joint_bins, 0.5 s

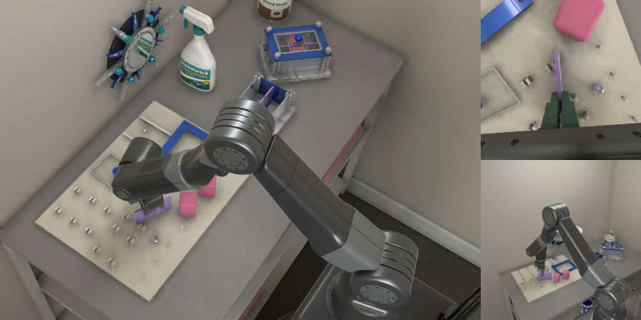R joints -16 56 78 0 46 -49, 612 88 62, 0 0 -100, -90 43 0, 3. Torso joints 537. Base. Camera 78 642 1445, 26 -49 -83, -82 -57 8

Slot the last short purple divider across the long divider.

129 112 128 128 144 128 0 128 128 128 128
